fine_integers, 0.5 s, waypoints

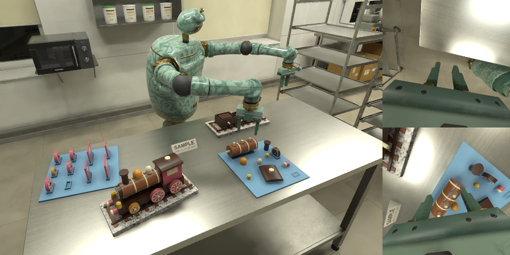R 567 -316 114, 0 1 -100, 100 7 0, 67. L 642 375 101, 0 0 -100, -65 -76 0, 30. Base. Camera 747 -1293 719, -37 77 -52, 91 42 -1
56665,-31587,11405,-21340,-22975,-49,6694,64243,37490,10085,-29466,10855,21,2972,0,0,0

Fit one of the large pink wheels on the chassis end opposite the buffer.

56669,-36280,11557,-20013,-24165,-51,6694,64300,37477,10124,-29469,10842,38,2972,1,0,0
